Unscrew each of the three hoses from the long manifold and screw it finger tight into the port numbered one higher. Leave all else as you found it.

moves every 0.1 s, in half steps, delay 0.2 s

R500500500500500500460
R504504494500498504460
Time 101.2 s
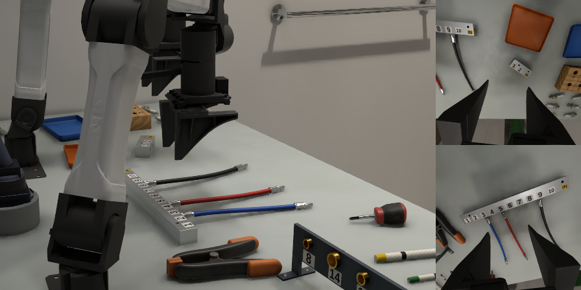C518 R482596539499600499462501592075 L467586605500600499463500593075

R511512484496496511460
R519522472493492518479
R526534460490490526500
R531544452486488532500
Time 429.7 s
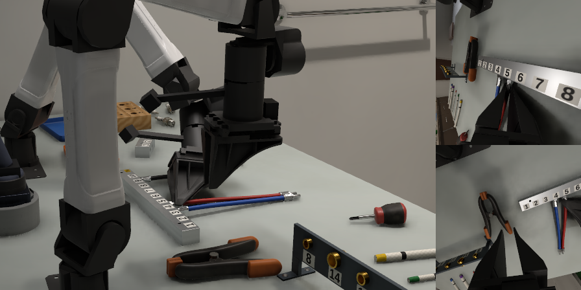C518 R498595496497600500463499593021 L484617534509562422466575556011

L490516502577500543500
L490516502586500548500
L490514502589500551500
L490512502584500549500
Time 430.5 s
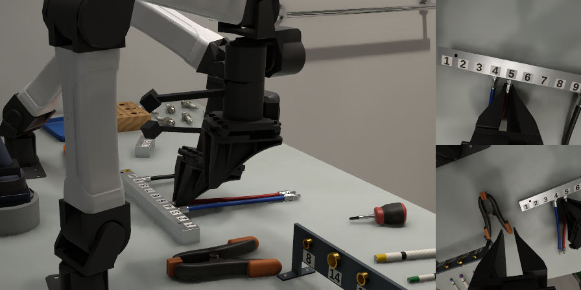C518 R498595496497600500463499593021 L483619534476595481450504587010

L501488497470500485500
L502490495443500468500
L501486502425498458500
L505484502416498451500
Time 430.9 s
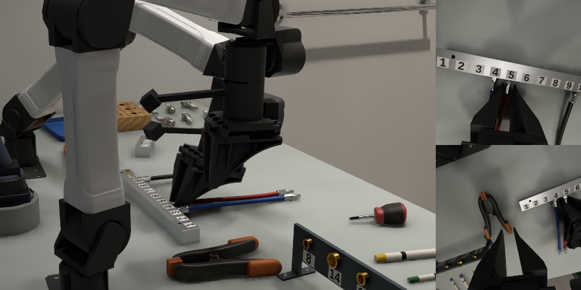C518 R498595496497600500463499593021 L483618534474595483450502587019

L503484503416498451500
L499488503419500454500
L495488504437502466500
L497490503460502478487
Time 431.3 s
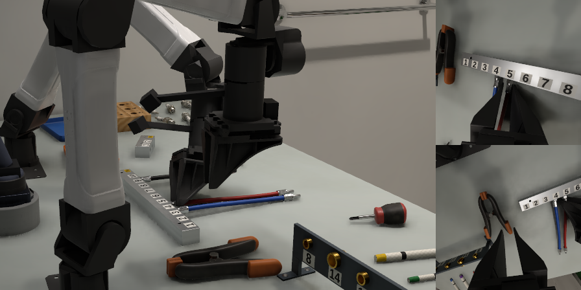C518 R498595496497600500463499593021 L484617534499581441456552573019

L498500501484502489500
L499510498504500500500
L498516501532500514500
L496518500560500529500
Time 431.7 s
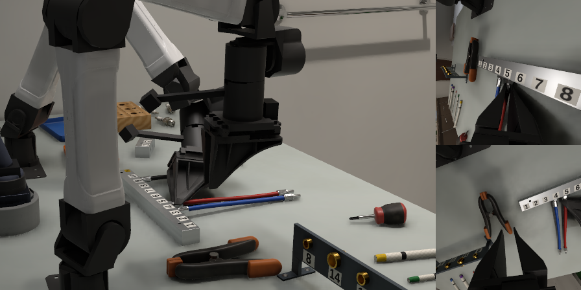C518 R498595496497600500463499593021 L483617534508561422466576556011

L494520501581500541500
L493518503588500547500
L493518503590500548500
L493516503585500546500
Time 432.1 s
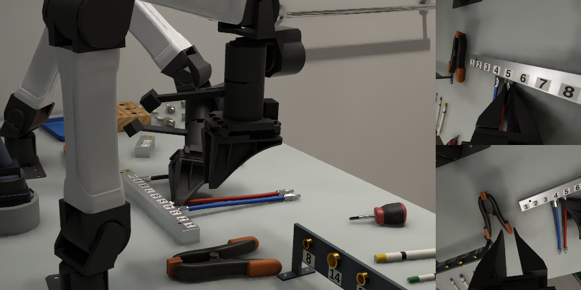C518 R498595496497600500463499593021 L483618534499579439458555572010

L493514503566500537500
L493510503541500524510
L494498502517500510509
L498486501497500499500
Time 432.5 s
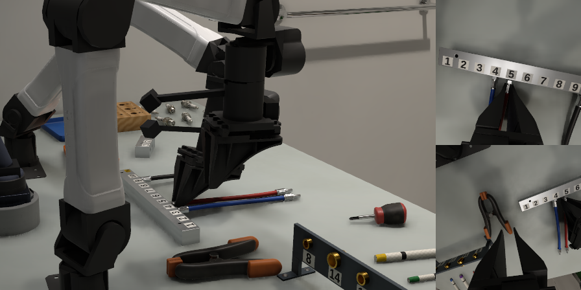C518 R498595496497600500463499593021 L483618534476595481450505587010

L501488497471500484500
L502488495443500468500
L501486502425498456500
L505484502416498451500
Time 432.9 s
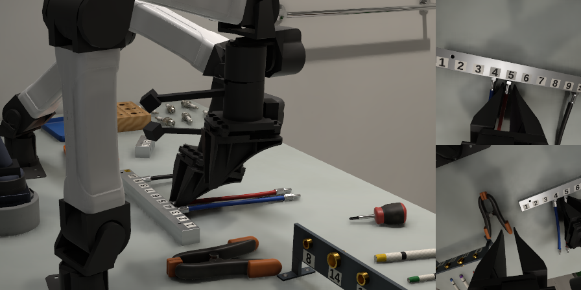C518 R498595496497600500463499593021 L483618534474595483450502587019

L505486502414500452500
L501488502419502454500
L497488503437502466500
L494488502460502478487
